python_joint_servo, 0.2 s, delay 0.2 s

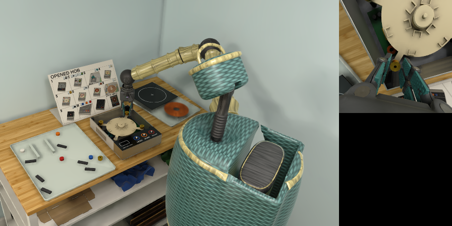R joints 123 52 34 97 -71 -61 -93, 748 -438 72, -1 0 -100, 84 54 -1, 30. Torso joints 683. Base. Camera -215 926 1233, 37 -74 -57, -86 -50 10
arm.servo_j([2.155, 0.911, 0.586, 1.697, -1.239, -1.065, -1.620])
arm.gripper.move(0.030)
torso.move(0.683)
base.move(0.000, 0.000, 0.000)

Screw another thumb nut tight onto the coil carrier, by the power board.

arm.servo_j([2.124, 0.938, 0.643, 1.698, -1.275, -1.095, -2.254])
